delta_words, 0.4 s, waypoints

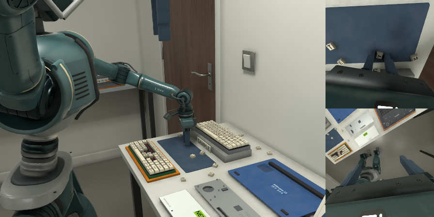R -6 48 601, 0 100 0, 10 0 -99, 110. L 70 584 1251, 0 100 0, -10 0 99, 28. Base. Camera 599, -2 32 95, 100 6 0

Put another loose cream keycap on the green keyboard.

R right 0 L right 0 tipaway 0 close 19 B500500500
